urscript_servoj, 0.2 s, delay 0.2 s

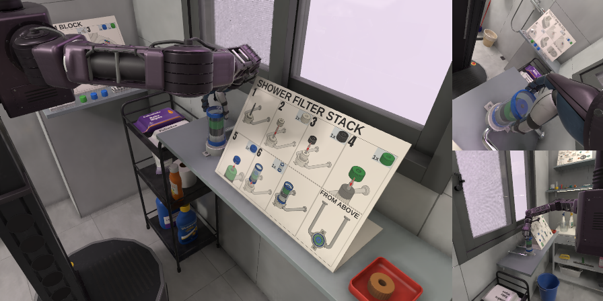R joints 94 58 -108 90 130 -66 -82, 458 -212 141, 0 1 -100, -17 99 0, 66, tips 13 0 105, 20 78 106, 5 78 105, -8 34 56, -18 33 50. Torso joints 726. Base. Camera -23 -885 587, 50 65 -58, 79 -61 -1
servoj([1.6440, 1.0208, -1.8777, 1.5775, 2.2709, -1.1484, -1.4229])
rq_move(48)
set_thumb([0.013, 0.000, 0.105])
set_index([0.020, 0.078, 0.106])
set_middle([0.005, 0.078, 0.105])
set_ring([-0.008, 0.034, 0.056])
set_little([-0.018, 0.033, 0.050])
set_torso([0.726])
set_base([0.000, 0.000, 0.0000])

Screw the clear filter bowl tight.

servoj([1.6437, 1.0213, -1.8784, 1.5778, 2.2702, -1.1446, -1.4184])
rq_move(94)
set_thumb([0.013, 0.007, 0.105])
set_index([0.020, 0.070, 0.106])
set_middle([0.005, 0.069, 0.105])
set_ring([-0.008, 0.034, 0.055])
set_little([-0.017, 0.033, 0.051])
